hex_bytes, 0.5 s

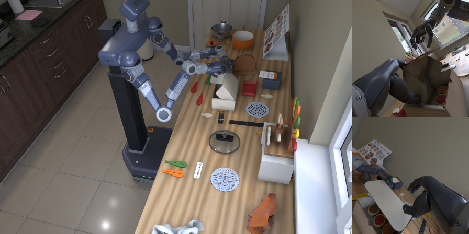R 186 1036 1437, 45 86 25, 84 -50 22, 43, tips 15 19 124, 23 77 125, 7 77 125, -10 40 65, -21 39 59. L 251 1132 1560, 11 58 -80, -17 81 56, 77, tips 15 -1 124, 24 -92 125, 7 -92 125, -10 -40 66, -21 -39 60. Base. Camera 1279, -5 69 72, 100 8 0

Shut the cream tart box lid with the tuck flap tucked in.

A52896A959EF617A6B7E180080080080080080080080080080080080080080080078D7F67A08008008003DD80080080080C80B807800800800800800800800800800800800800
